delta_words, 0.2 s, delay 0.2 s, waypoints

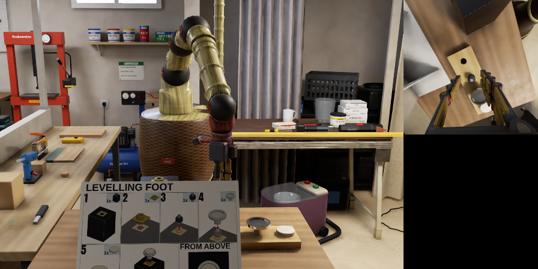R 59 506 1240, 0 100 2, 34 -1 94, 52. Camera 666, 0 25 97, 100 0 0

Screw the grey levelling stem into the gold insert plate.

R right 23 down 16 near 6 ccw 10 tipright 1
